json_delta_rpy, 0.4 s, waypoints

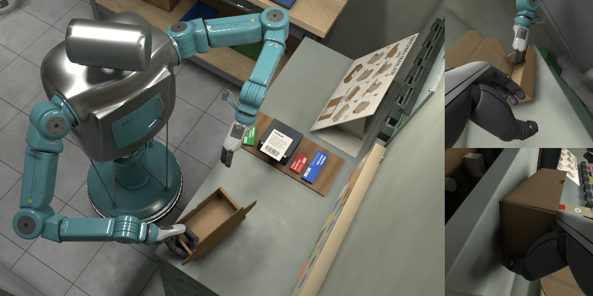R 582 -140 873, 80 5 -60, 0 100 9, 4, tips 15 37 123, 21 57 124, 4 57 125. L 444 140 989, 4 -4 -100, -45 89 -5, 40, tips 15 -20 124, 21 -74 126, 4 -75 125. Base. Camera 829 -365 2209, -30 36 -88, 67 74 8

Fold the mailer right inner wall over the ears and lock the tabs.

{"right": {"position": {"x": 4.5, "y": -4.0, "z": -2.0}, "rotation": {"roll": 0.1, "pitch": -0.5, "yaw": -0.3}, "grip": 0.00, "thumb": {"thumb_x": 0.9, "thumb_y": 15.1, "thumb_z": -5.1}, "index": {"index_x": -0.5, "index_y": -7.4, "index_z": -2.2}, "middle": {"middle_x": 0.4, "middle_y": -5.7, "middle_z": -3.0}}, "left": {"position": {"x": -1.9, "y": 9.8, "z": 0.0}, "rotation": {"roll": 0.1, "pitch": 0.5, "yaw": 0.7}, "thumb": {"thumb_x": 0.8, "thumb_y": -0.6, "thumb_z": 0.0}, "middle": {"middle_x": 0.0, "middle_y": -0.1, "middle_z": 0.0}}, "base": {"forward": 0.2, "left": 0.1, "turn_left": 0.0}}
